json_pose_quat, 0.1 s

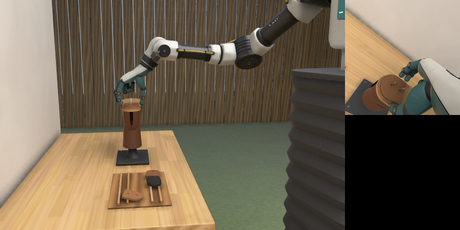R 471 -589 220, 1 -2 -100, 97 -23 1, 59, tips 15 9 124, 24 84 126, 6 83 125, -10 41 61, -22 40 54. Base. Camera 731 650 420, -31 -93 -20, -95 32 0
{"arm": {"position": [0.471, -0.589, 0.220], "rotation": [0.010, 0.785, 0.620, -0.003], "gripper": 0.059, "thumb": [0.015, 0.009, 0.124], "index": [0.024, 0.084, 0.126], "middle": [0.006, 0.083, 0.125], "ring": [-0.010, 0.041, 0.061], "little": [-0.022, 0.040, 0.054]}, "base": [0.000, 0.000, 0.000]}

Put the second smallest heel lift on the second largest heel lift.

{"arm": {"position": [0.473, -0.587, 0.242], "rotation": [0.022, 0.777, 0.630, -0.005], "thumb": [0.015, 0.010, 0.124], "ring": [-0.010, 0.041, 0.062], "little": [-0.022, 0.040, 0.057]}}
